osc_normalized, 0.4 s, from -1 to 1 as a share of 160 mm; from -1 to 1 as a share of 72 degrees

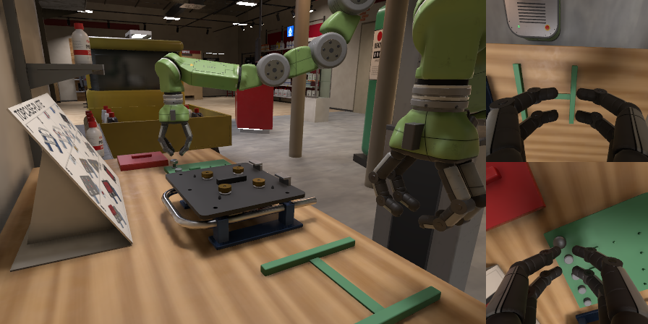R 568 -416 65, -1 1 -100, -94 34 1, 16, tips 18 -16 147, 18 16 147, -18 16 147, -18 -16 146. L 433 310 113, 0 0 -100, -1 100 0, 24, tips 18 20 131, 18 -20 131, -18 -20 131, -18 20 130. Base. Camera 818 536 302, -44 -85 -28, -89 46 0

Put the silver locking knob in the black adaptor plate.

[0.019, -0.123, -0.083, 0.000, 0.004, 0.085, 0.74, 0.000, 0.000, 0.000, 0.000, 0.000, 0.000, 0.000, 0.000, 0.000, 0.000, 0.000, 0.000, 0.000, -0.002, 0.001, 0.000, 0.000, 0.000, 0.62, 0.000, 0.000, 0.000, 0.000, 0.000, 0.000, 0.000, 0.000, 0.000, 0.000, 0.000, 0.000, 0.000, 0.000, 0.000]
